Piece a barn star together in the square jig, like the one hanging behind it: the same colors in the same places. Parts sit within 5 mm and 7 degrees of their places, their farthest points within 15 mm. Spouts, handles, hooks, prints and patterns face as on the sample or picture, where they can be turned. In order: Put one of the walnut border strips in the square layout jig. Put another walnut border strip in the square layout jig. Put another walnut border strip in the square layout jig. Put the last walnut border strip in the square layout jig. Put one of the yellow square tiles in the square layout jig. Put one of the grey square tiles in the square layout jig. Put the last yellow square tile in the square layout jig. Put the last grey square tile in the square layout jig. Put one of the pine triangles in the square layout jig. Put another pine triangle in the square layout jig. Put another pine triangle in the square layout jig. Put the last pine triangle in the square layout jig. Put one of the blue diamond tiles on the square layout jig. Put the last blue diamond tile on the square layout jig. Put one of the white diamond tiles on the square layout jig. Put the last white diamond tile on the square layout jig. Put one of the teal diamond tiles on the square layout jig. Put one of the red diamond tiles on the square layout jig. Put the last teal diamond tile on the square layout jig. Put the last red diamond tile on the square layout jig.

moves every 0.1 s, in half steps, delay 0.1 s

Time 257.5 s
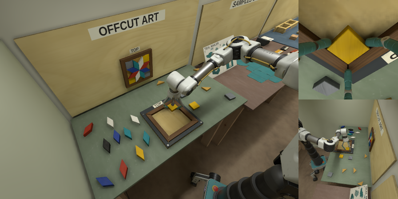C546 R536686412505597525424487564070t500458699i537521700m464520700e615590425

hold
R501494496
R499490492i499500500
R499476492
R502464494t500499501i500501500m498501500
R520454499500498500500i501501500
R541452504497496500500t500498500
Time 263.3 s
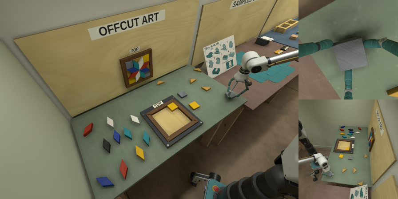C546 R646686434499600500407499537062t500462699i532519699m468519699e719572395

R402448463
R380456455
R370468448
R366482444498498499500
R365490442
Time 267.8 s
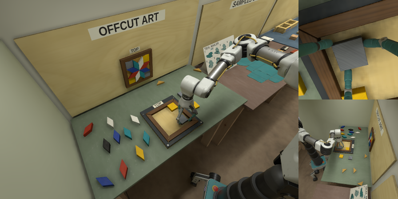C546 R549687383500600499402501521064t500460700i533518699m467519700e625589427

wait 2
Ri501501500m499501500
R501498498500500497500
R498496499499498486500i501501500
R496494499495498472500i501501500
R497492497493498462500
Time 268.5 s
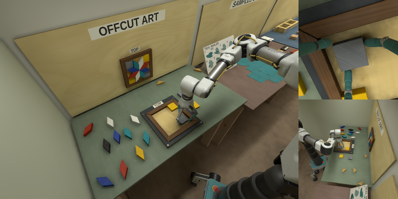C546 R549687383502600499402503521068t500459700i535520699m465520699e624589427

R507492495493498459500
R523492491495498469500
R533492489
R535494490
R531496492
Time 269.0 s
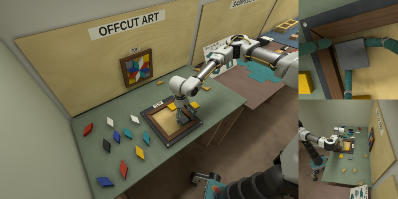C546 R553686382524597495405525519069t500459700i536520699m465521699e614588424

R521498494
R512498495
R507498495
hold
Rm500499500
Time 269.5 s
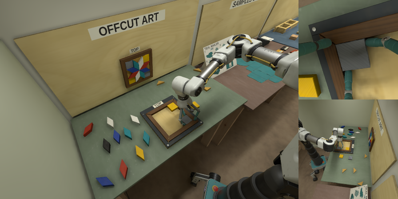C546 R557686381525597495405526519070t500459700i536521699m464521700e616588425

Ri499499500
hold
Rm501498500
R500496497i498499500
R496494499
R494484500i498498500e497488500
R496470499m502498500
R503458505500496503500t500498500i501500500m499500500
R516454519500492506500i502501500m498502500
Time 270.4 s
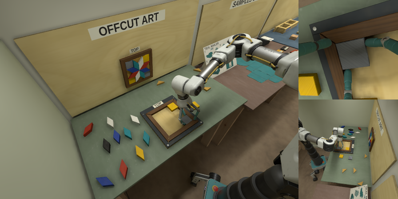C546 R556683381525597495405526519068t500459700i535520699m465520700e616586425

R530454542501482511500t500498500
R547456568503472515500
R560464586503464521500i501501500
R567478597502460523500
R568500599500458524500
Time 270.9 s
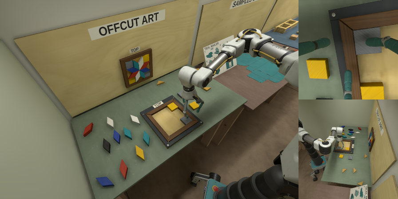C546 R562676391518598499402518506073t500457700i537521699m463522700e630582429

R567524600499458523500
R560538589499462520500
R547538568500472516500
R530528542501482511500
hold
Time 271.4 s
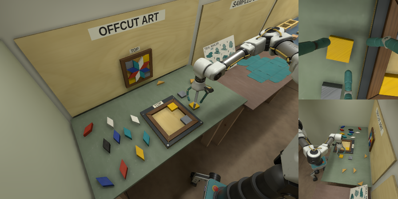C546 R573680410503600500402503479073t500457700i537522699m463522700e657582429

R505506504500496503500
R501500498
hold
hold
R500510497
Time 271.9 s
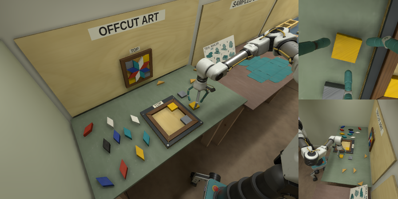C546 R575682413500600500403500475073t500457700i537522699m463522700e661583429

R500524497
R500534497
R500538497t500503500i498499500m502498500e493502502
R500530497t500505500i496497500m504497500
R501522496t500505500m504497500
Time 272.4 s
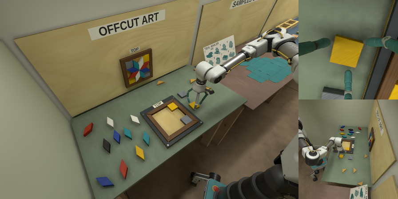C546 R574688413500600500403500475071t500458700i537521699m463521700e660584429

R503512497t500505500i496498500m505498500
Rt500505500i496498500m505498500
Rt500501500i499500500m501500500
Rt500504499i493496499m506497499
Rm507496499
R500498497t500505499i492496499
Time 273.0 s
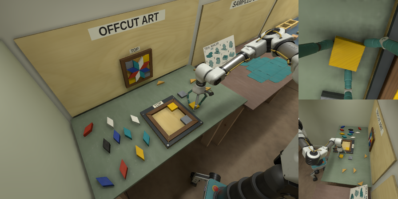C546 R574690413500600500403500475063t500463700i534519700m467519700e659584429

Rm507496498
R500496497
R500482497m507498499
R498466496
R492450488
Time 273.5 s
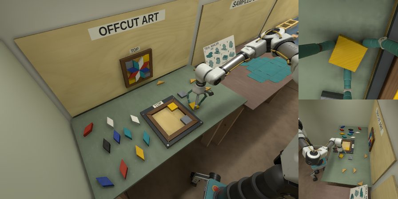C546 R574690413500600500403500475058t500467699i533517700m468517699e659584429

R480438477
R456430454500498500500
R431426433
R410442414500496500500
R398464401500494500500e380496504
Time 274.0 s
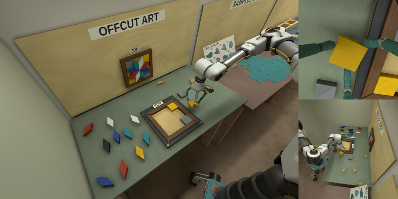C546 R569678408500600500403500475058t500467699i533517700m468517699e655582430

R393484394500494500500
R390492392500494500500m508499499
R392498393500494500500
R392502393
R393514394499494502500m507498499e362516460
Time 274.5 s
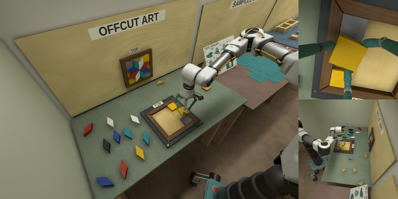C546 R548674388500600500404500471058t500467699i533517700m468517699e627582428

R398526398e371518454
R418530418499496502500i493499499
R442528442
R471518467
hold
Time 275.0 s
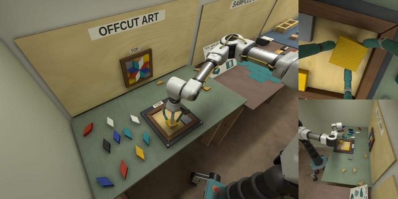C546 R529679369500600500405500468058t500467699i533517700m468517699e602586420

hold
hold
hold
R502496501500490500500i492499499
R502498504500482500500
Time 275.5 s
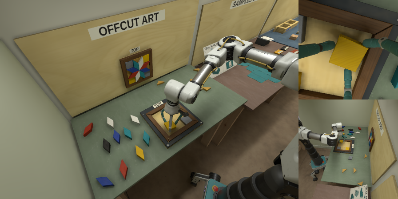C546 R527680368500600499405500468058t500467699i533518700m468517699e601587419

R502508507500478500500
R502522507500478500500i493499499m507499499
R503530505500484500500
R503532503500488500500i493498499
R504526498
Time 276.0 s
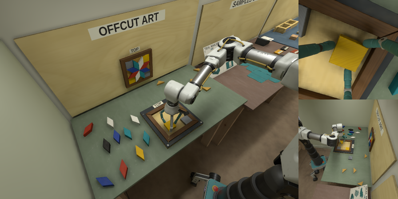C546 R527684369500600499411500455058t500467699i532518700m468517699e601589419

R503518497t500501500i495499499m505499499
Ri498500500m502500500
Rt500499500i501500500m499500500
R501500498t500498500i501501500m499501500
Rt500497500i502501500m498501500
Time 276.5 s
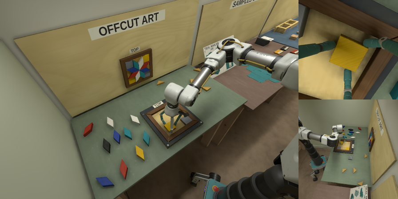C546 R528687369500600499411500454060t500466699i534518700m466518700e601590419

Rt500497500i502502500
Rt500495500i503502500m497502500
Rt500495500i501501500m498502500
hold
Rm500501500
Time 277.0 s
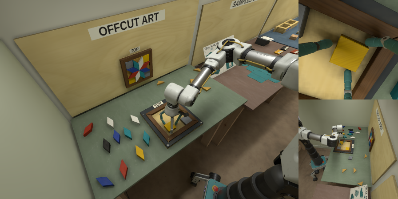C546 R528687370500600499411500454069t500460699i536520700m464520700e601590419

Rt500499501
R500496500492506501500
R499494502482512503500
R497492500475516505500
R497492495472516505500
R496492483470516504500
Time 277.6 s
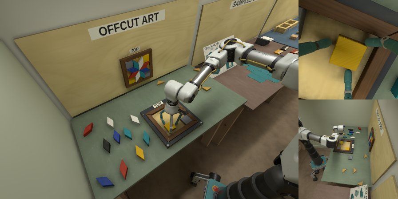C546 R527686369498599490409494460069t500459700i536520700m464521700e605590420

R494494474470516504500
R495496464479512503500
R496498459e498504499
R496496462
R495496469
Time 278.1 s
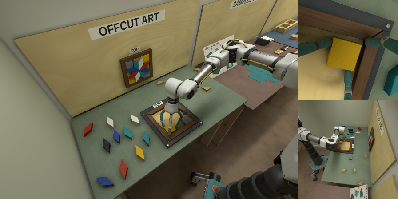C546 R526686362495597475406487469070t500459700i536520700m464521700e608592421

hold
R499498489
hold
hold
Rt500501499m501500500
Rt500502499
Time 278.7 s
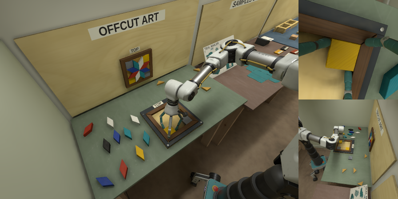C546 R525686360495597475406487469071t500458699i536520700m463521700e607592421

R501496498
R503494503
R503484505
R502470504t500502500m502499500
R505458510t500499501i502501500m499501500
R510454522503502500500t500498501m498501500
R522454551504502498500t500497500
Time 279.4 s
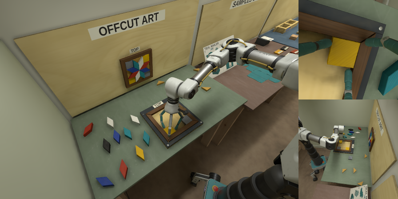C546 R526682361495597475406487469069t500459699i536520700m465521700e608591422

R536456581507502498500
R546464606510502498500e570468526
R553476620513502498500
R554488627513502498500
R556494628512502495500
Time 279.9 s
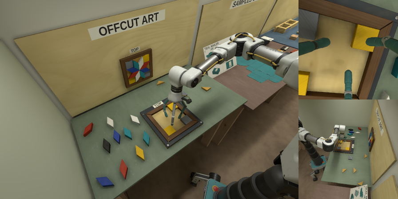C546 R533674380495598480405489470073t500456699i538521700m463522700e622585427

R555496629514502496500
R555496629514502496500e565486511
R555498629513502498500e569486509
R555498629513502498500
R556498628514502496500
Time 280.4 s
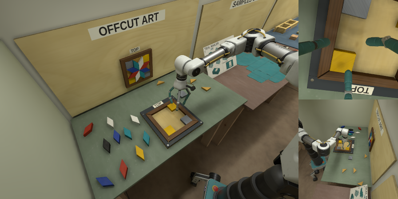C546 R543674405497599488405494470073t500456699i538521700m463522700e633583429

R556500628514502496500
R553510625514502496500
R553528622513504498500
R544538605511502496500e521506500
R535540578
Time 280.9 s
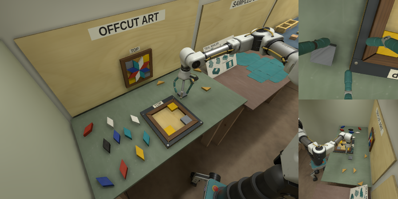C546 R554677434499600497404498472073t500456699i538521700m463522700e645583430

R520528547
hold
R505504507503500500500
hold
hold
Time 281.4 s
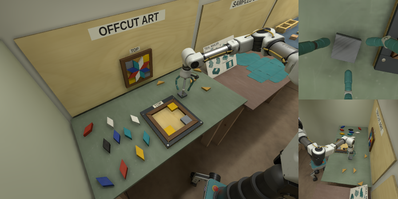C546 R558682443500600499404500472073t500456699i538521700m463522700e646583430

hold
R500510494
R500522494
R500534494
R501536496t500503500i497499500m502498500
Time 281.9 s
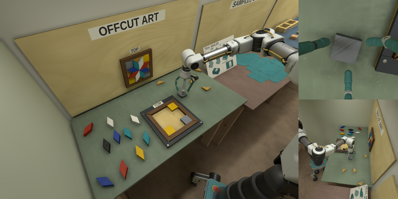C546 R558684443500600500404500472073t500456699i538521700m463522700e645584430

R501530496t500508500i495498500m504497500
R500522497t500505500m504498500
R503512497t500505500i495497500m505498500
Rt500504500i495497500m505498500
Rt500502500i497498500m503499500
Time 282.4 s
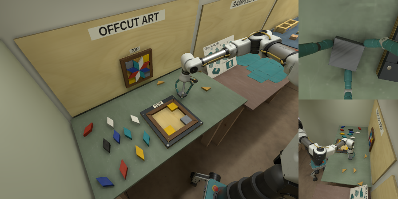C546 R558690443500600500404500472063t500463699i533519700m466519700e644586430

Rt500504499i493497498m507496498
R500498497
Rm506497499
Rm506499499
R500494497
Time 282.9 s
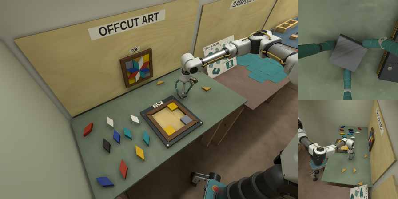C546 R558690443500600500404500472058t500467699i532517699m467517699e644586430

R501482498
R500466497502502501500
R494450489502508501500
R486442477500516500500
R470436461500530500500m507500499
R458434448500540500500e470484501
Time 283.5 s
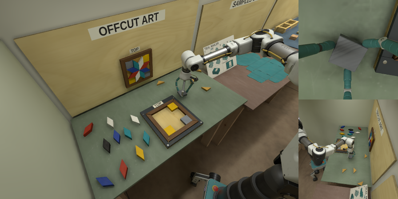C546 R556683441500600500403500477058t500467699i532517699m467517699e644584430

R450444441500546500500e460486500
R449458437500548500500m505498499e453488499
R449476437500550500500
R449488437500550500500
R449494437500550500500
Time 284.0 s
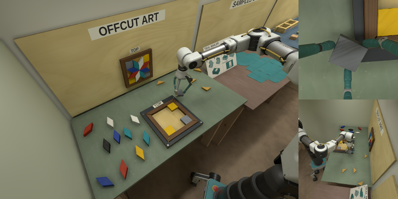C546 R547674430500600500400500509058t500467699i532517699m467517699e636582430

R449496437500550500500m506499499
R447496436500550500500
R447498436500550500500
R447498436499552502500e441504489
R449498437499552502500
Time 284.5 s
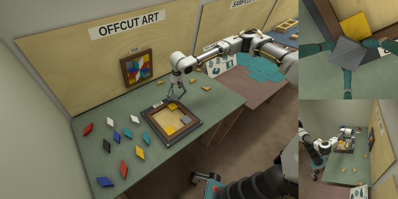C546 R537674419500600500408500539058t500467699i532517699m467517699e627583428

R447496439499552502500i495498499
R449496437500550500500
R449498437500550500500
R449500437500550500500
R449506437502550501500
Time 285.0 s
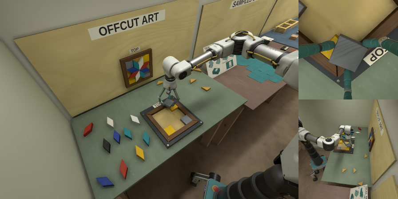C546 R526674406500600500428500569058t500467699i533517699m468517699e615584425

R449510437502550501500e437510475
R449520437500550500500m506500499
R449524440500548500500
R459524449500540500500
R472520462500528503500i494499499m505499499
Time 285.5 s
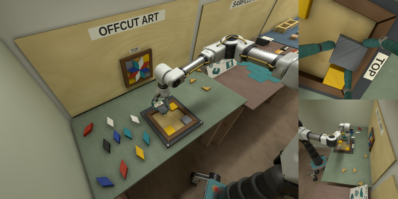C546 R516677394501600500456500590058t500467699i533517699m468518699e602587420

R486512477500516503500
R494504489
hold
hold
Rm505498500
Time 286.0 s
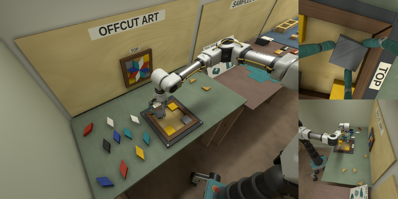C546 R512680390500600500468500595058t500467699i533517699m468518699e598589417

hold
R503498497500496500500
R507498495500488500500m506499499
R510504495500480500500
R512516495500476500500
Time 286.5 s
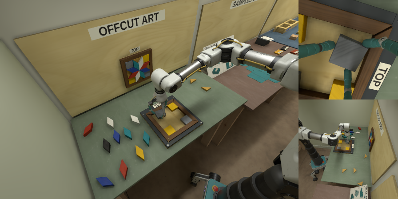C546 R512680390500600500466500594058t500467699i532517699m468518699e598589417

R511526496498480499500
R510532495498486499500
R505528497500492500500
R504522495
R501514498i497499500m503500500
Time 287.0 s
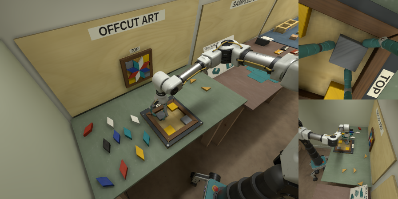C546 R514686389500600499454501589058t500467699i532517699m468518699e599592417

R500506497t500501500i500500501m500500501
Rt500499500i501501500m499501500
Rt500498500i501501500m499501500
Rt500496500i502501499m498501499
Rt500496500i502501500m498501500
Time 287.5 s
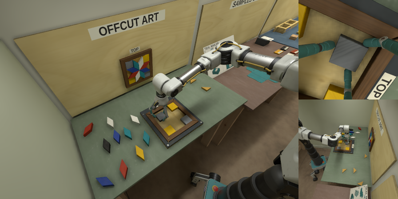C546 R514687389500600499454500589061t500466699i534518699m466519700e599592417

Rt500495500i502502500m498501500
Ri501501500m499501500
R504496498500502506500t500497501i500501500
R506496500501508514500
R506494500504514522500e548498523
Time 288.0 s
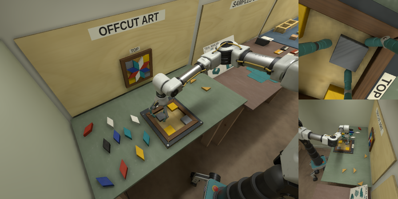C546 R514687389499600500454500589069t500459699i536520699m464520700e601592418

R502492501505518528500i500501500
R493492499505518531500
R483492501504518530500
R473496503503514524500
R464496505503510515500
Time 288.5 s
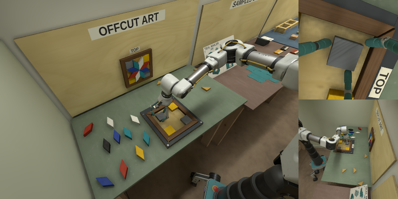C546 R511686390480598504466490593069t500459700i536521699m464520699e609594422

R462496504
R466496502
R479496500
hold
hold
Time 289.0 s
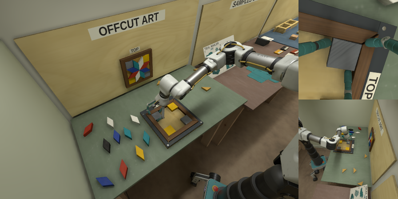C546 R505686391476597505470488594069t500459700i536521699m464520699e606595420

hold
R503494497
R507490495
R507476495
R505464497t500503500i498499501m503499500
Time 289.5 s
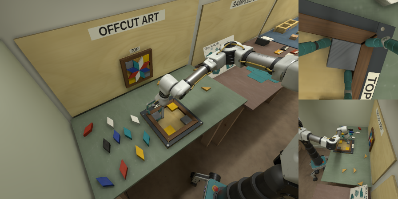C546 R505685391475597505469487594070t500459700i536521699m464520699e606594420

R504454498t500505500i496498501m505498500
R503452497t500505500
R501454496t500505500i495497500m504498500e503476505
R500460497t500505500i495497500m504497500e502480504
R501472498t500505500i495497500m504497500e505486504
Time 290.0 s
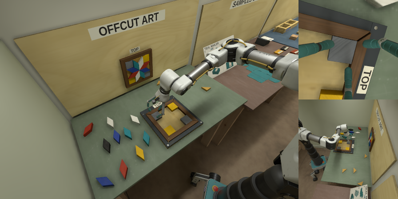C546 R505676391475597505470487594056t500466700i530517700m470517700e607590422

Rt500505500i495497500m504497500e503492503
Rt500505500i495497500m505498500
Rt500505500i495497500m505498500
Rt500505500i495497500m505498500
Rt500505500i495497500m504497500
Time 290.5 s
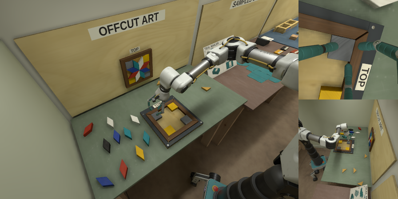C546 R506674391475597505470487594040t500473700i523513700m476514700e607589422

Rt500505500i495497500m504497500
Rt500505500i495497500m504497500 B501498509
Rt500505500i495497500m504498500 B501493525
Rt500505500i495497500m504498500 B502488544
Rt500505500i495497500m504498500 B503484556
